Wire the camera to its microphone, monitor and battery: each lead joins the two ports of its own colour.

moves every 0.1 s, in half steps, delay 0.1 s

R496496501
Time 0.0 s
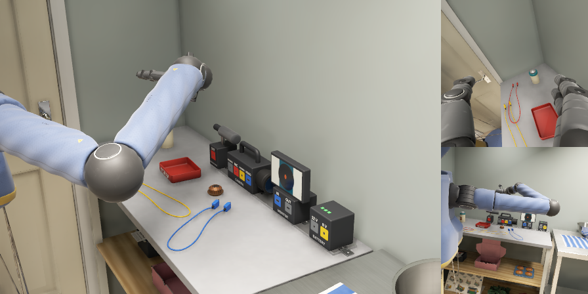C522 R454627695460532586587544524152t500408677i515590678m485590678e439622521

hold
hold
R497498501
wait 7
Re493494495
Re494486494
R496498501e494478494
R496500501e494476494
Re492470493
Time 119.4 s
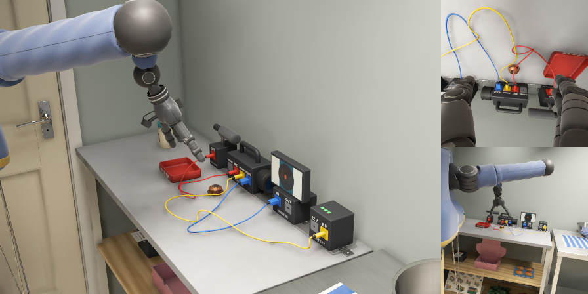C522 R469667662538591514455505589152t500408677i515591678m485591678e455555551

hold
hold
hold
hold
hold
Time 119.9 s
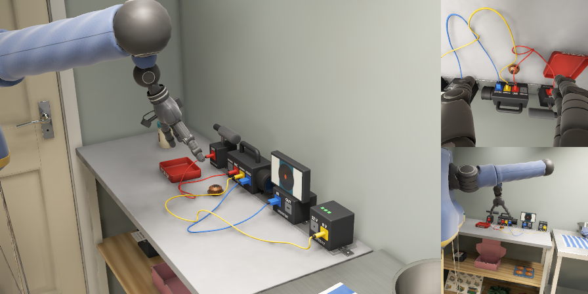C522 R468667662538591514455505589152t500408676i515591678m485591678e455555551

hold
hold
hold
hold
hold
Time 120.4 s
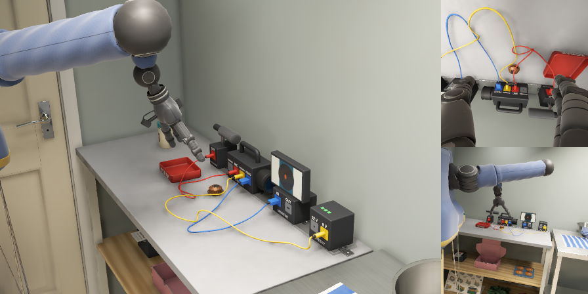C522 R468667662538591514455505589152t500408676i515591678m485591678e455555551

done
